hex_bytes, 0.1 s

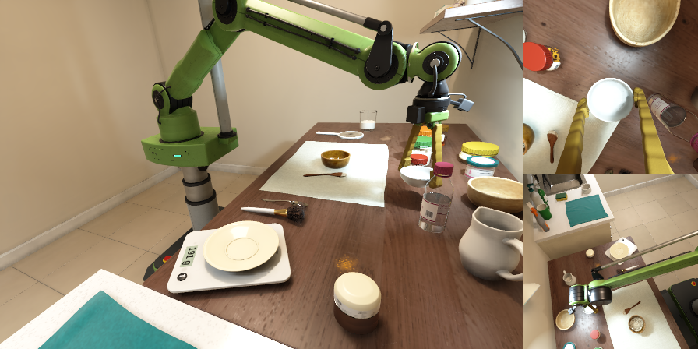R 362 287 570, 0 100 0, 21 0 -98, 86. Camera 357, -4 40 91, 100 10 0

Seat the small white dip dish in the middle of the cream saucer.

8048047C3800800800341
